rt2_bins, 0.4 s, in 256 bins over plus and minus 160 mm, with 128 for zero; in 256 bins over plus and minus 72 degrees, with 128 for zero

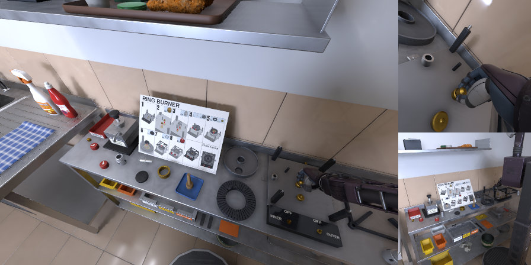R 440 -412 53, 1 0 -100, 99 -10 1, 11, tips 12 26 104, 19 49 105, 5 50 105, -8 34 48, -18 35 43. Base. Camera 129 0 681, 67 4 -74, 5 -100 0

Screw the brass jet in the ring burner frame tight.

0 127 127 128 128 129 44 255 128 128 128 128 128 128 128 128 128 128 129 127 128 128 128 128 128 128
